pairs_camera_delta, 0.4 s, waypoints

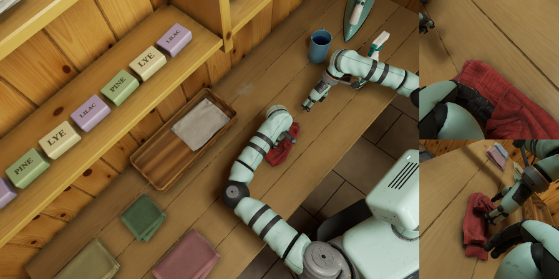R 398 -134 1237, 11 39 91, -83 54 -13, 51, tips 13 7 104, 18 71 105, 3 71 105. L 262 12 1249, -16 71 69, -56 51 -65, 37, tips 13 -15 104, 18 -64 105, 3 -64 105. Base. Camera 2059, -12 -39 -91

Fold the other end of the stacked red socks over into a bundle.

R: position x=-12 y=+11 z=+6 rotation rx=-0.9 ry=-3.1 rz=-7.7 grip=-7 thumb thumb_x=+0 thumb_y=+3 thumb_z=+0 index index_x=+0 index_y=-2 index_z=+0 middle middle_x=+0 middle_y=-3 middle_z=+0 | L: position x=-43 y=+11 z=-49 rotation rx=+5.2 ry=+4.6 rz=-0.8 grip=+35 thumb thumb_x=+0 thumb_y=+19 thumb_z=+0 index index_x=+0 index_y=-20 index_z=+0 middle middle_x=+0 middle_y=-20 middle_z=+0 | base forward=+0 left=+0 turn_left=+0.0
